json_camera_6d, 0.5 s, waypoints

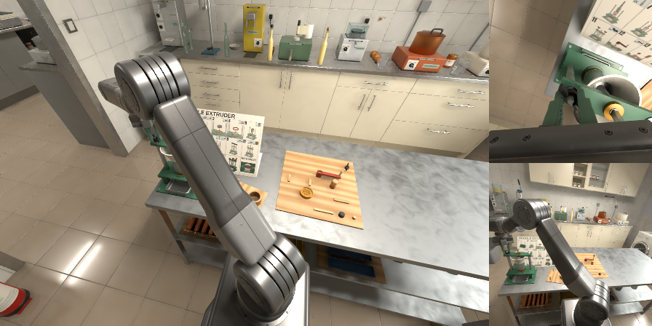R -364 -103 812, 0 71 71, 97 -18 18, 19. Base. Head 13 45. Camera 762, 0 -71 -71
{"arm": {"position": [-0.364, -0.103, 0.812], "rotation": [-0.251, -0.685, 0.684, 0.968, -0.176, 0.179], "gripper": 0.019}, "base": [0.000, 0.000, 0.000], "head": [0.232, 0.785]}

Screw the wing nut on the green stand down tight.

{"arm": {"position": [-0.363, -0.103, 0.810], "rotation": [0.337, -0.665, 0.666, 0.941, 0.239, -0.238], "gripper": 0.000}, "base": [0.000, 0.000, 0.000], "head": [0.224, 0.785]}
